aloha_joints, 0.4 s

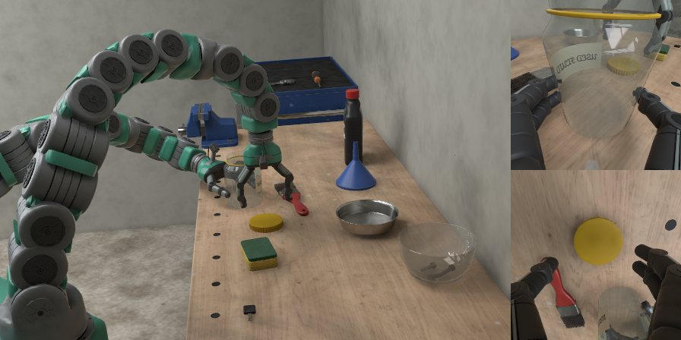R joints 32 10 -17 18 29 25 -152, 633 -340 953, 1 -1 -100, -65 76 -1, 96, tips 0 -57 145, 12 56 147, -12 55 147. L joints -37 24 23 10 61 31 -27, 720 -194 924, -13 -97 -22, -99 13 0, 89, tips 0 56 145, 12 -50 146, -12 -50 146. Camera -549 -1213 1570, 75 57 -35, 58 -81 -7
[-0.642, 0.419, 0.394, 0.173, 1.062, 0.534, -0.472, 0.71, 0.000, 0.056, 0.145, 0.012, -0.050, 0.146, -0.012, -0.050, 0.146, 0.561, 0.178, -0.292, 0.311, 0.509, 0.435, -2.659, 0.76, 0.000, -0.057, 0.145, 0.012, 0.056, 0.147, -0.012, 0.055, 0.147]

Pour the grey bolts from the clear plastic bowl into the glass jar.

[-0.642, 0.419, 0.395, 0.173, 1.062, 0.534, -0.472, 0.59, 0.000, 0.030, 0.144, 0.012, -0.030, 0.146, -0.012, -0.032, 0.146, 0.670, 0.161, -0.257, 0.295, 0.450, 0.439, -2.451, 0.77, 0.000, -0.057, 0.145, 0.012, 0.056, 0.147, -0.012, 0.056, 0.147]
